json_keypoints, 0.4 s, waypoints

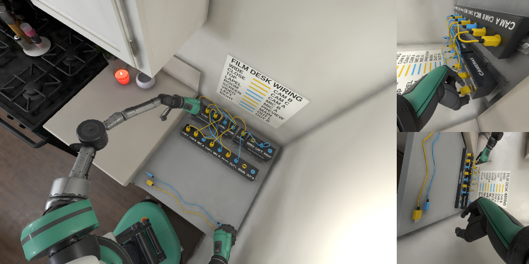R 477 -114 140, 71 -21 -67, 30 96 1, 16, tips 15 25 124, 15 69 125, 7 43 74, -10 40 67, -21 39 60. L 677 476 88, 67 31 -67, -43 90 -1, 14, tips 14 -27 124, 15 -68 125, 6 -45 65, -10 -42 57, -22 -41 54. Base. Camera 346 77 1028, 25 27 -93, 86 -51 8
{"right": {"points": [391.9, -87.9, 220.5, 471.9, -130.8, 139.9, 482.5, -96.5, 140.2], "thumb": [14.9, 25.1, 124.4], "index": [15.3, 69.0, 125.0], "middle": [6.7, 43.0, 74.3], "ring": [-9.8, 39.7, 66.6], "little": [-20.9, 38.8, 59.7]}, "left": {"points": [595.6, 438.3, 167.8, 669.1, 491.6, 87.6, 684.0, 460.6, 87.9], "thumb": [14.0, -27.3, 123.7], "index": [14.6, -68.3, 125.1], "middle": [6.5, -45.1, 64.6], "ring": [-9.9, -42.0, 57.4], "little": [-22.0, -40.6, 53.5]}, "base": [0.0, 0.0, 0.000]}

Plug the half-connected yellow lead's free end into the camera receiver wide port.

{"right": {"points": [392.0, -87.9, 220.2, 471.9, -130.7, 139.6, 482.4, -96.6, 139.9], "thumb": [14.8, 24.9, 124.5], "index": [15.2, 68.7, 125.0], "middle": [6.7, 43.0, 74.4], "ring": [-9.9, 39.7, 66.5], "little": [-21.1, 39.2, 59.4]}, "left": {"points": [596.7, 437.0, 173.9, 670.4, 490.0, 93.7, 685.1, 459.4, 94.0], "thumb": [15.0, -26.5, 124.7], "index": [15.3, -67.9, 125.3], "middle": [6.5, -43.4, 73.7], "ring": [-9.8, -39.2, 64.0], "little": [-21.2, -39.3, 59.1]}}
